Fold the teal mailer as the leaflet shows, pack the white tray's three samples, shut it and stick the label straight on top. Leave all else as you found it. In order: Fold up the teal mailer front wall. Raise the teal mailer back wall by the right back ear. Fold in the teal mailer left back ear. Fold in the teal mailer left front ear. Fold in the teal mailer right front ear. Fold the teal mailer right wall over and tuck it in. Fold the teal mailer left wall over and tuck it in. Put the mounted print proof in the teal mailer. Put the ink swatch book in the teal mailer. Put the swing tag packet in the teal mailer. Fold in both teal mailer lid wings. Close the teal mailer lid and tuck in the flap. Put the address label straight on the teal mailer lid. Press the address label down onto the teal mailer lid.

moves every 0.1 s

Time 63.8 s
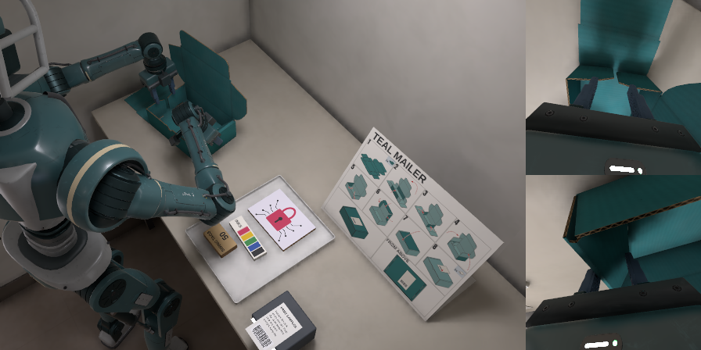C554 R454797503529588538430492571037e463752413 L409789543500600501572499569054e343739508

R507508496504500491462
R505507496503500492500 L499503500499499500500
R503506498501500493500
R503507498498500495500
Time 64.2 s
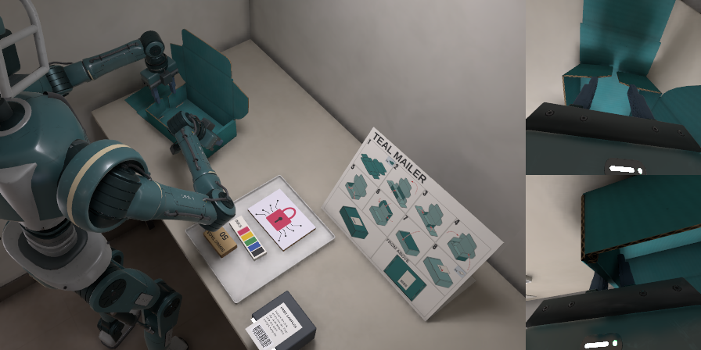C554 R456798502538582543429496570017e463754410 L410788543500600500571500571054e344738508

hold
R503508498497500498500
hold
hold
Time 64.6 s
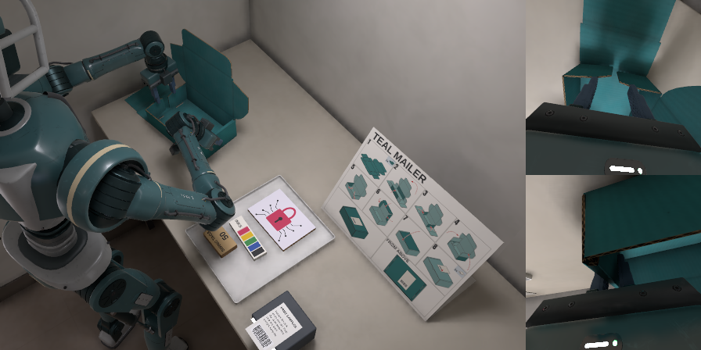C554 R456798502540581543429497570016e462754410 L410788543500600500570500571054e344738508

hold
hold
hold
hold
R502508499502501504500
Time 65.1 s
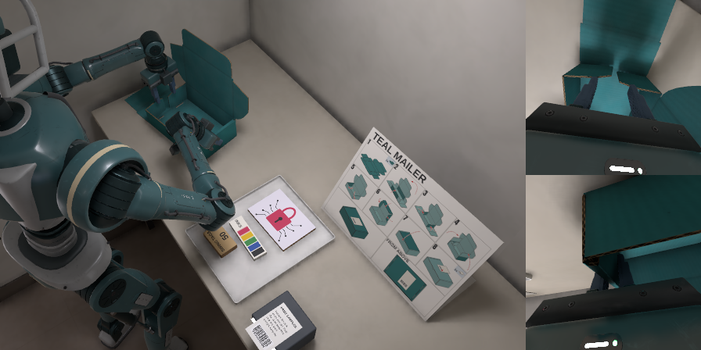C554 R456798502539581543429497570015e463754410 L410788543500600500570500571054e344738508

R500508500506501508500
R499508501507500509500
R499507501506500508500
R500507500500499502500
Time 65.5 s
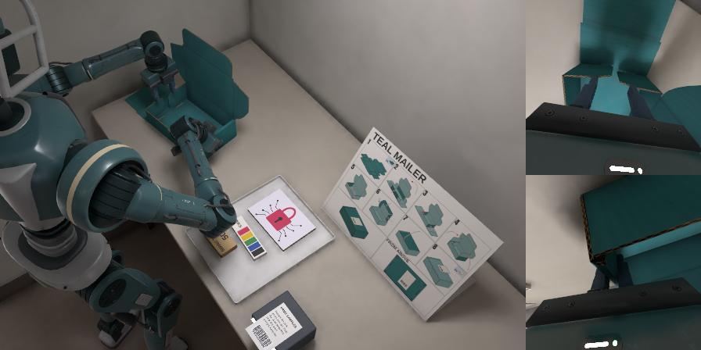C554 R456798502534580549430486570014e464755406 L410788543500600500570500571054e344738508

R501508500494499496500e499497509
R501507499492499494500
R501507499493500495500
R501507499495500497500
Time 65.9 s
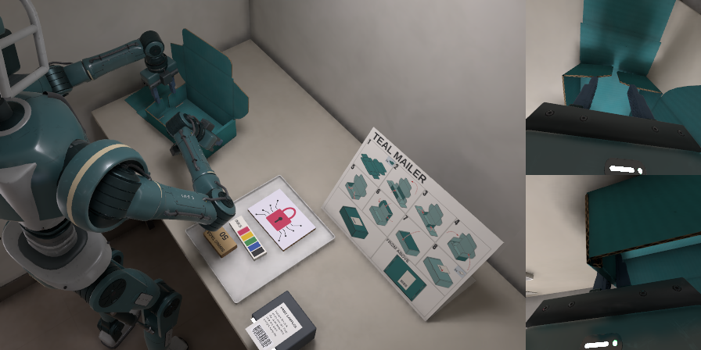C554 R457798502541581543429499570009e463753410 L410788543500600500570500571054e344738508

hold
hold
R502509498492500494497
R504510497487500489500
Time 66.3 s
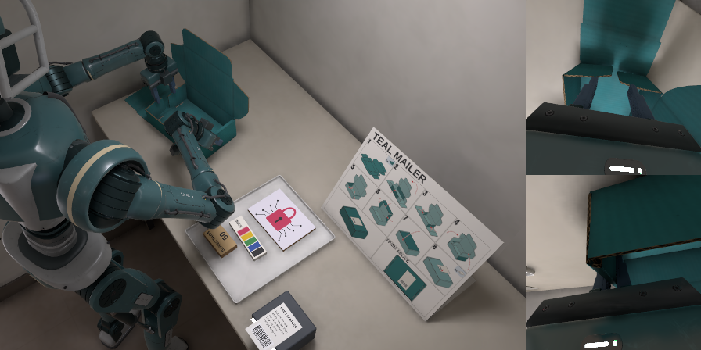C554 R457798501545581539429506570011e462753412 L410788543500600500570500571054e344738508

R505511496484501485497
R505513496483502485497
R505517496487502489497
R504521497492501494497
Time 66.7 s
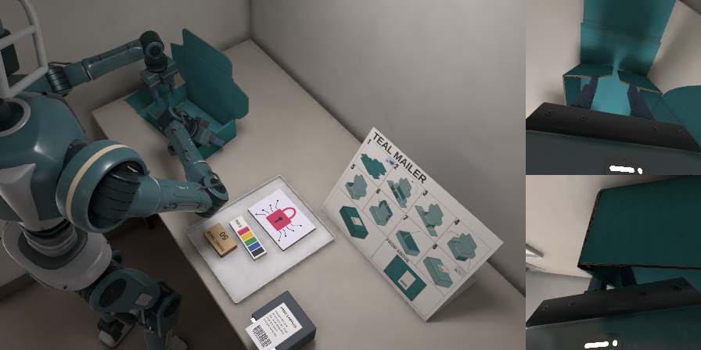C554 R457799501556578528431525568022e458752419 L410788543500600500570500571054e344738508

R503526497
R503528497495502499497
R502527497495502499500
hold
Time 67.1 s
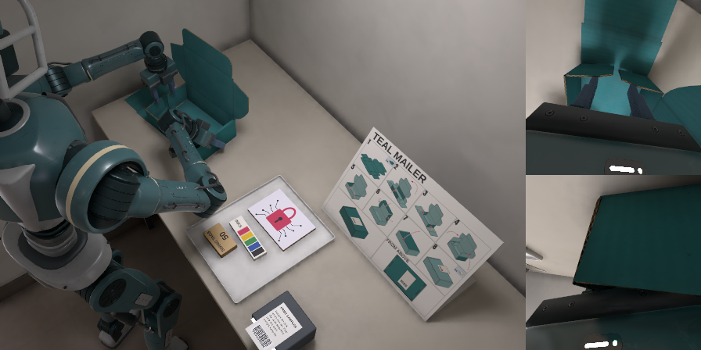C554 R458802501556578527431526568025e457752419 L409788543500600500570500571054e344738508

hold
hold
R502520498497501498508
hold
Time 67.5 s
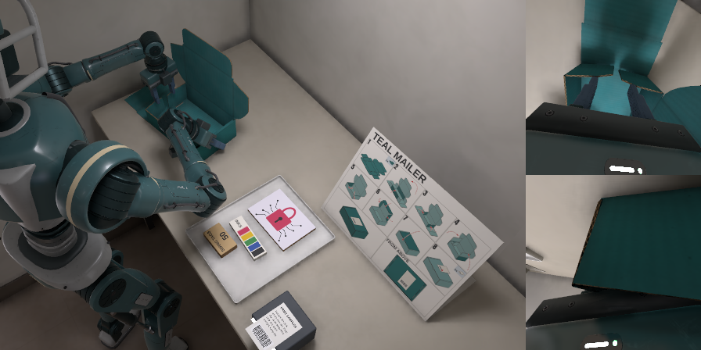C554 R458802501556579526431527567026e457752420 L409788543500600500570500571054e344738508

R502519499498501498508
hold
R503516500499501497490 L500503501500500500460
R504508500 L500503501500500500460
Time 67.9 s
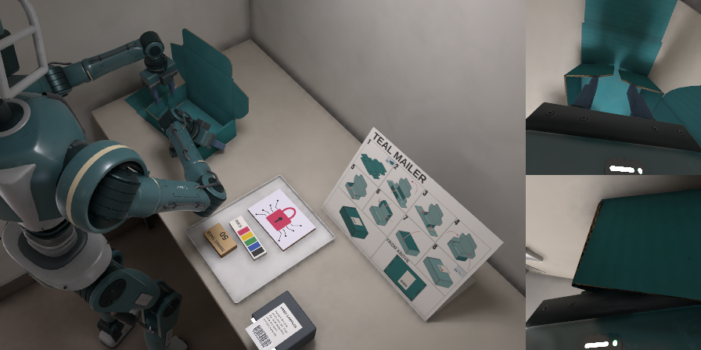C554 R458803500555580525431527567026e457752420 L409788542499600500570501571049e344738508

R504501501501500498500e503497501 L500503501499500500460
R503500502505500502500 L501503502500500500460
R501502503510500507490 L501500502500499500465
R498504503513499511490 L499493503501493499500
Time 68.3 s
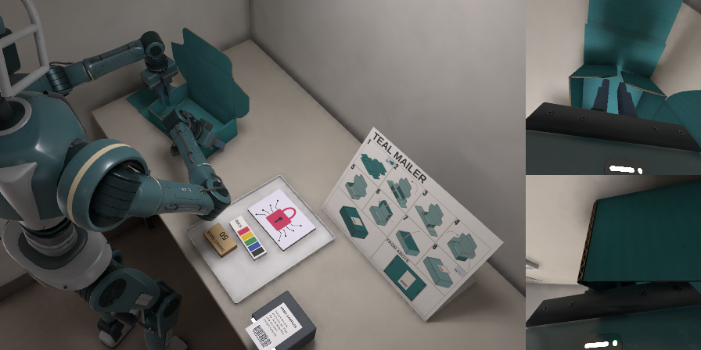C554 R458802502547582533430512570017e460752417 L409788543499600499569501572012e344738508

R498506502513499511490 L497484505500486499500
R500507501508499506492 L495482506500482500500
R502507498503500501494 L495484507500481500500
R504506495501500498495 L496489506500482500500
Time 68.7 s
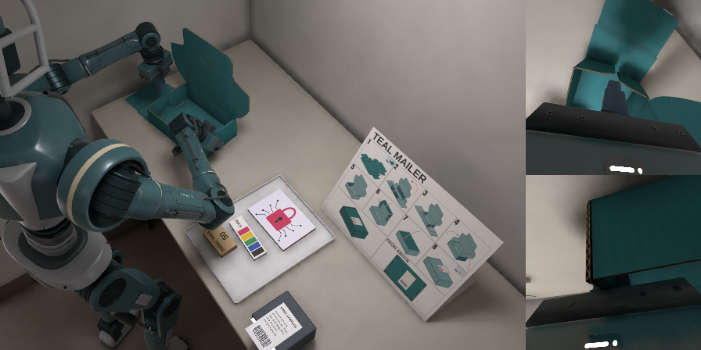C554 R457802502539583541429499570009e462753411 L407781545500600499549501587000e343737509

R507505490500501498495 L498493504499483500500
R513505482500501498495 L504497498499483500500
R518505476500502498500 L508501493499484500500
R521505471500502498500 L512503489499484500500
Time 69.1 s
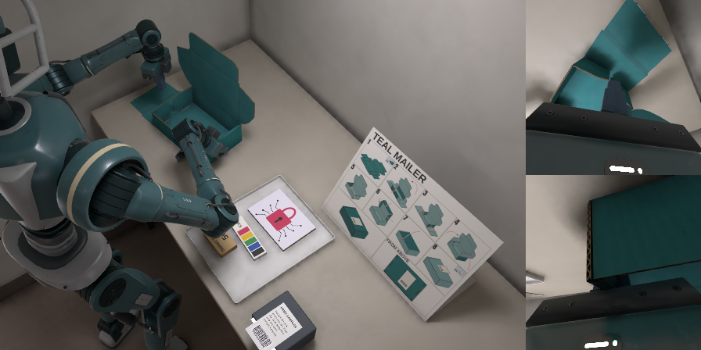C554 R462802495540582540430499572009e465753405 L409780544500600498526502596000e345738508

R523505468500503498500e517496469 L514503488499484500500
R525506466501503499500 L516503487499485499500
R525506467500503499500 L516503487499485499500
R524506467500503498500 L515503489499484500500
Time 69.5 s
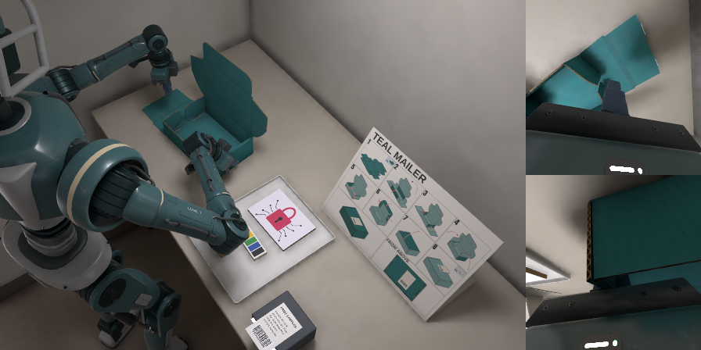C554 R471801482542582538433499574009e472751393 L415781539502600497504503600000e349739505

R522506469500503498500 L514502491499484500500
R521506471500502499500 L511502493499484500500
R519506475500502499500 L509503495499484500500
R515507480 L505503500499484500500
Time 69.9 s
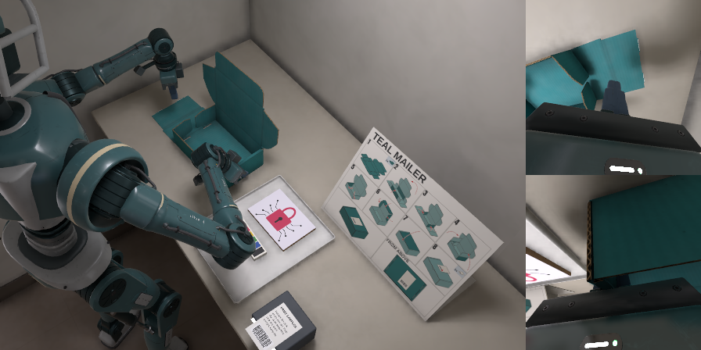C554 R478801472543582537436499577009e476748382 L420782536502600496480505598000e354740502

R510508486500501498500 L501503504499485499500
R507508491 L499502504499490499500
hold
hold
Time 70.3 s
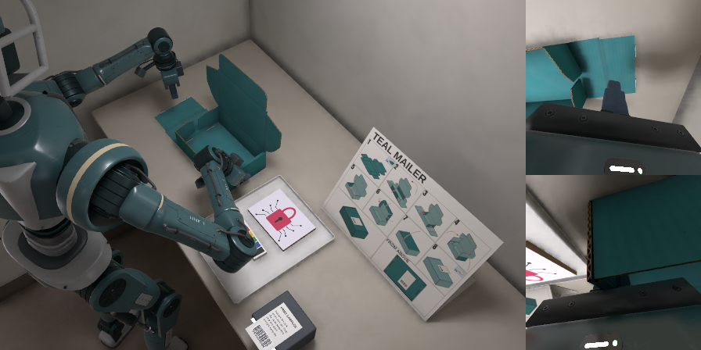C554 R479801470543582537436499577009e476747379 L419783537504600495468506595000e354741501

hold
R502507498e501499500 L495506511499493501500
R501507500500500499500 L489512522498486501500
R501506500502500500500 L485519528498482500500
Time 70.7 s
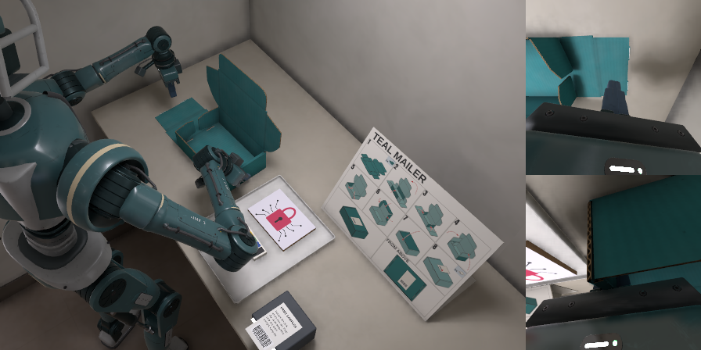C554 R479801470544582536437500577009e477746380 L417785541503600494459507591000e354740502

R502506500504500502500 L484523527498481499500
R502506499505500503500 L485526523497483499500
R502506499505500503500 L488526518497486499500
L494526509497492499500
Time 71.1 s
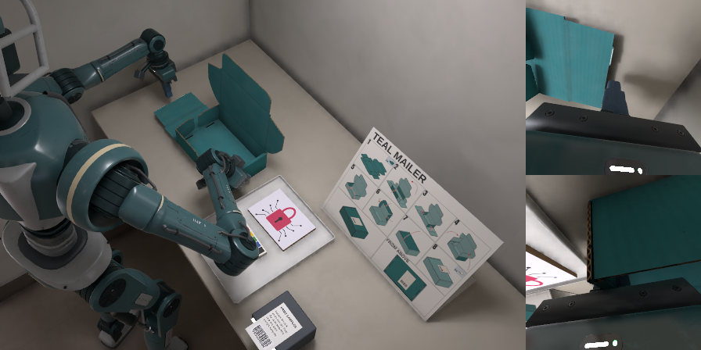C554 R479801470540582541437492577009e478746377 L410797551507599491437512577000e353739504

L500523501497497498500
L507515493495500495500
L510506490492500493500
L509498490489500491500
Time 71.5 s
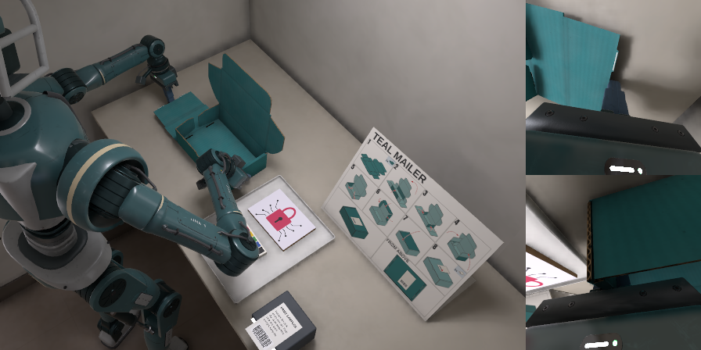C554 R479801470540582541437492577009e478745377 L412802549514597482438523575000e355738503

R501507501499500498500 L508492491488500490500
R501507501498500497500 L511488488486500489500
R500507502498500497500 L514484485486500489500
R499507502498499498500 L517482480489500491500
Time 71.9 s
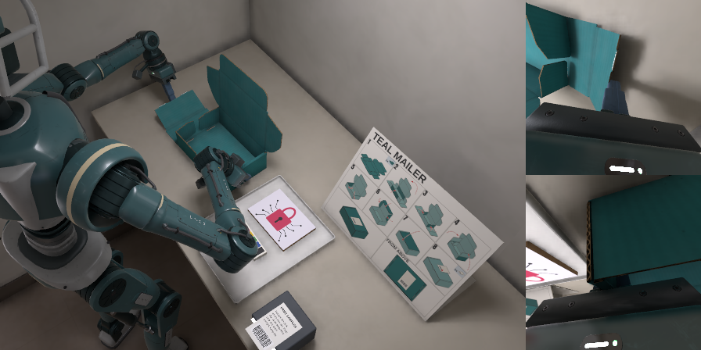C554 R480801470544582537437499578009e477746379 L416796545529589465443545568000e355736505

R499506502499499498500 L519481478493501495500
L514488484
L506495493499500499500
R500506501
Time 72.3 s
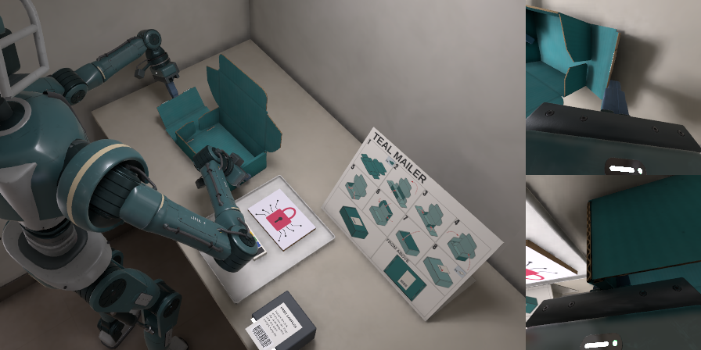C554 R480801470544582536437500577009e477747380 L420791539531587461445550567000e355738503

L500501500
hold
L502500499499500500540
L508494492499500500540
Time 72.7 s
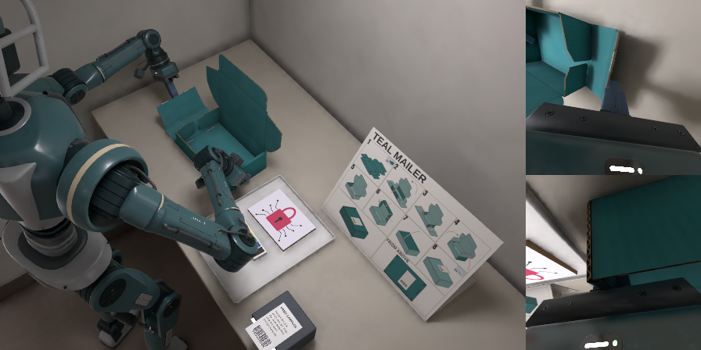C554 R480801470544582536436500577009e477747380 L420791539532586461444550566004e355738503

L516487485499500500540
L522486478497500498540
L524489476494500495540
L522496478493500494532
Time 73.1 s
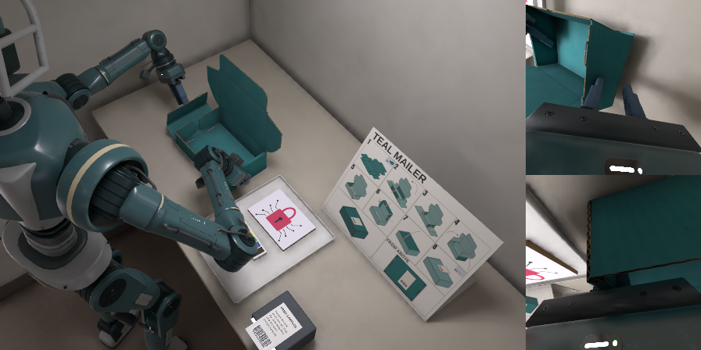C554 R480801470544582536437500578009e477747380 L428786530535583456447556563040e358740500

L520501482493500494500
L518504485494500495500
L516503487495500496500
L514502490
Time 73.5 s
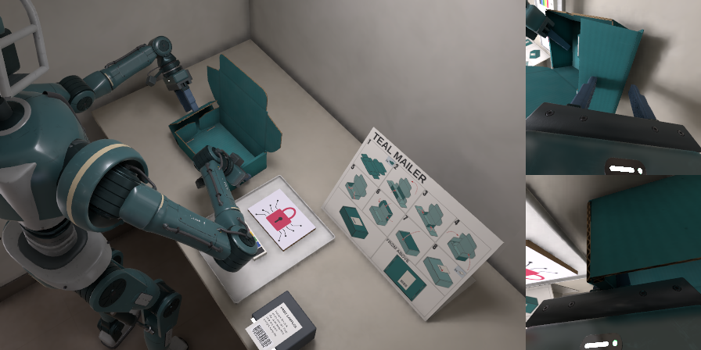C554 R480801470544582536437500578009e477747380 L435787524540576449451565559058e361740497

L511501492499499499500
L510500492501498499500
L509501491502497498500
L509504491504495496500
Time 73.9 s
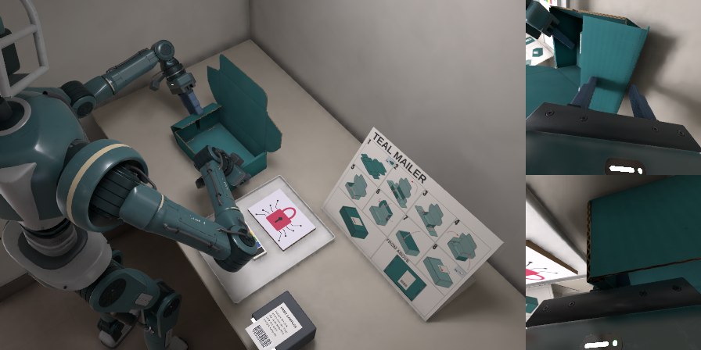C554 R480801470544582536437500578009e477747380 L439786520544576452451565558058e362742495

L509507490505494495500
L508511490508493497500
L508514490512493499500
L506515492517494502500
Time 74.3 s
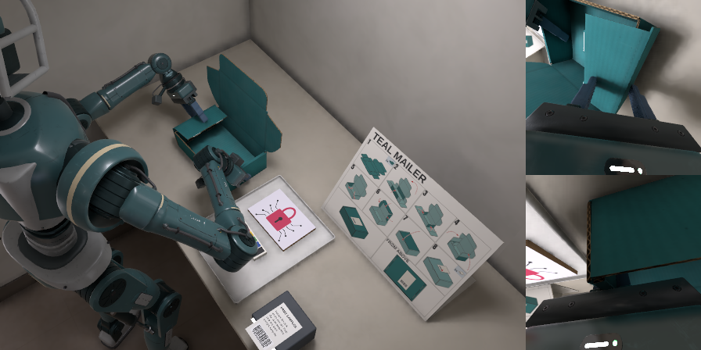C554 R480801470544582536437500577009e477747380 L442790517551580468448558562058e358752487

L505514494522495506500
L504512496525495508500
L503509497526496509500
L501505499525497508500
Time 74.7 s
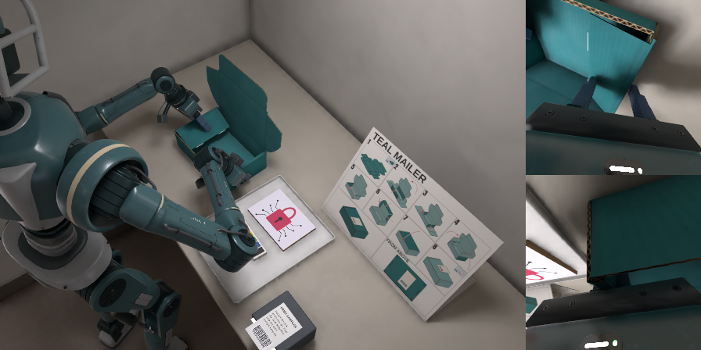C554 R480801470544582536436500577009e477747380 L443794515542591502438526574058e355757480

L500503501522498507500
L499502502513499504500
hold
hold
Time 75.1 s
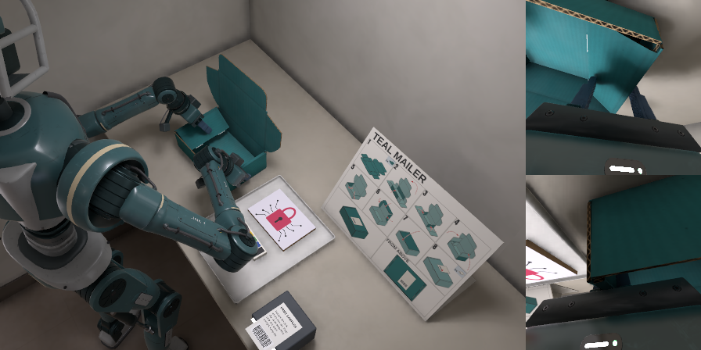C554 R480801470544582536436500577009e477747380 L443794515538591518436512576058e354758478

L497507504505500499460
L496511507509500496460
L494512507510499495460
L495509507509499495500
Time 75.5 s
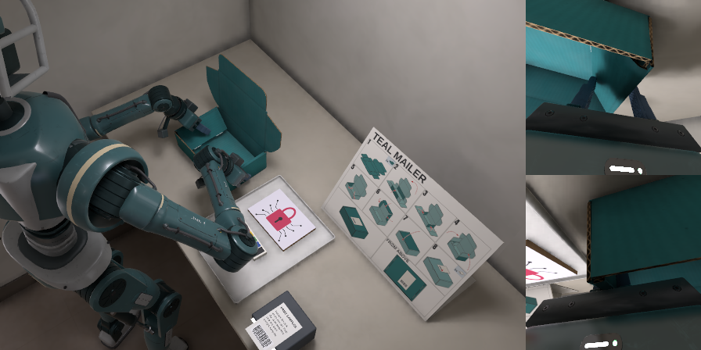C554 R480801470544582537436500577009e477747380 L441798517543586528436507577054e349761476

L496507505508500497500
R500506500500500499500 L497505505507500499460
L498504504505500500460
L499502503503500501500
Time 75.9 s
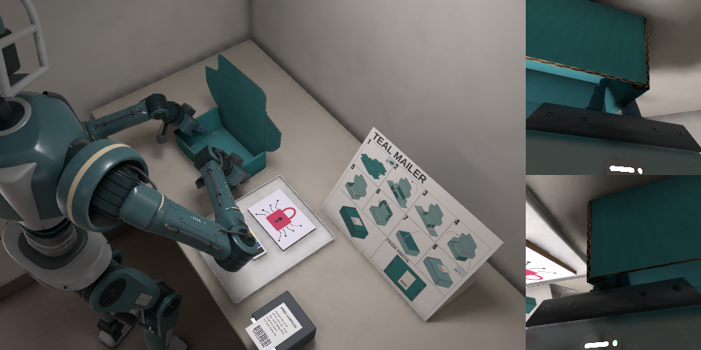C554 R479801470544582537436500577009e477747380 L441799518545582535437502577025e346763474

L498502504
hold
hold
hold
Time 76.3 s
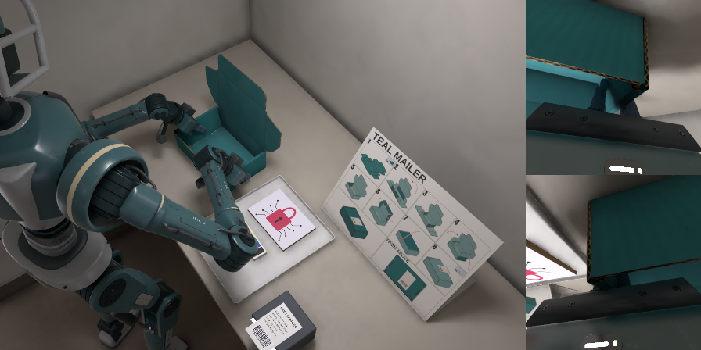C554 R479801470544582537436500577009e477747380 L441799518545582535437502577022e345763475

hold
hold
hold
hold
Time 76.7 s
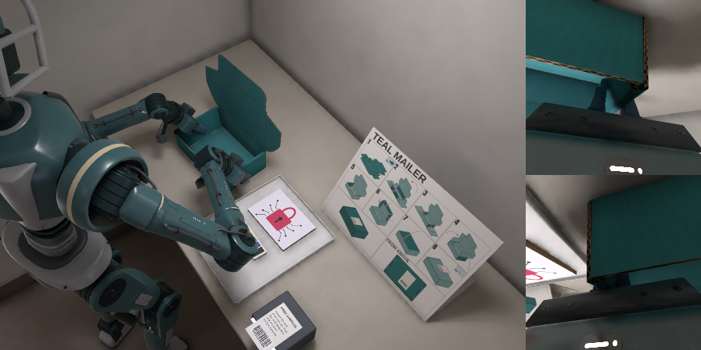C554 R479801470544582537436500577009e477747380 L441799518545582535437502577022e345763475

hold
hold
hold
L500503502496499498500
L501503501492499494500
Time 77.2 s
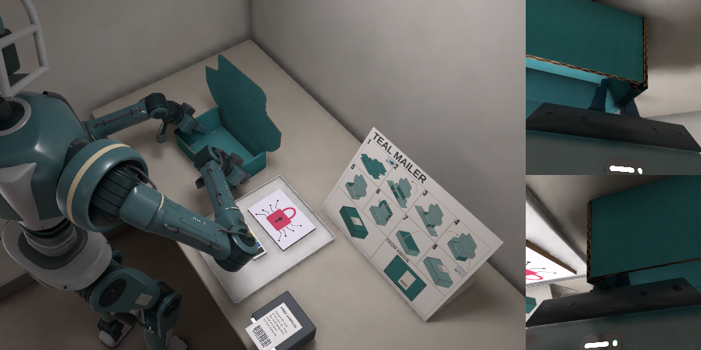C554 R479801470544582537436500577009e477747380 L440799518546582533436505577020e345763475

L502503500490500493500
L502503499493500495500
L502503499500500501500
L502504499506500505500
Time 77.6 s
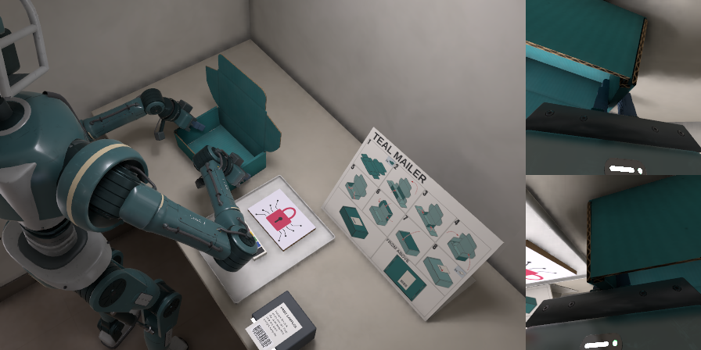C554 R479801470544582536436500577009e477747380 L440799519550582528436513576015e344763475

L501504499508501507500
L501503500507501506500
L501503500504501505500
hold
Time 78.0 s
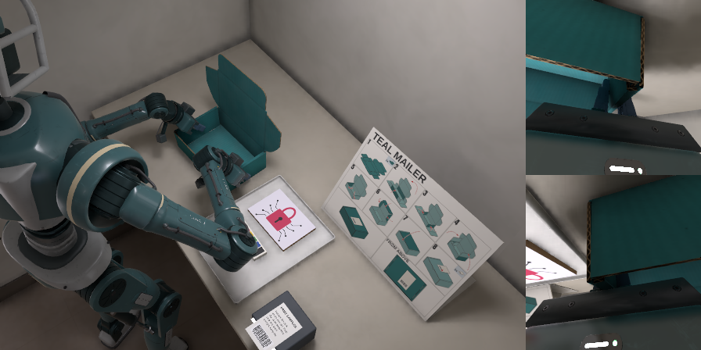C554 R479801470544582536436500577009e477747380 L440799519545582535436502577015e345763475

hold
L502503499496500497500e496500503
L502502498491500493500
L503502498489500491500
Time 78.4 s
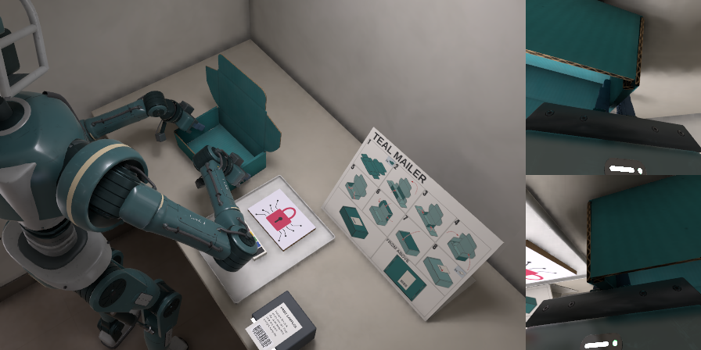C554 R479801470544582536436500577009e477747380 L440799519548582531436508576013e344763476

L503502497490500493500
L503502498497501498500
L502503499504502504500
L502503499506502506500
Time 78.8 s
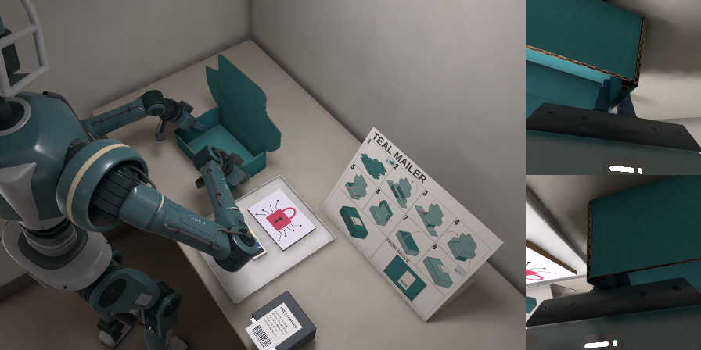C554 R479801470544582536436500577009e477747380 L440799519549582530436510576013e344763475

L502502499506501505500
L502502499503501503500
hold
hold
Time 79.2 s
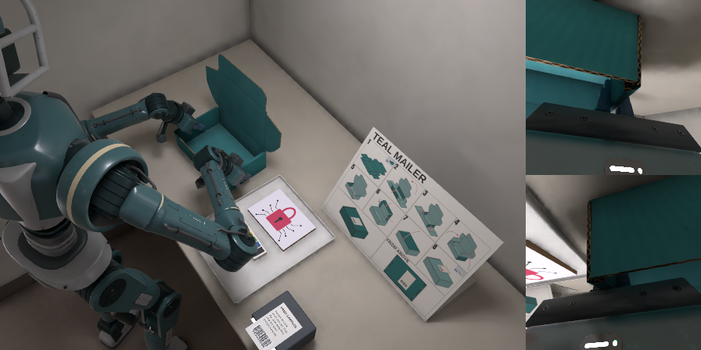C554 R479801470544582536436500577009e477747380 L440799519544582537436500577009e345763476

L501505500506501506497
L500508501512501511500
L499509502515500513500
L499511502515500514497
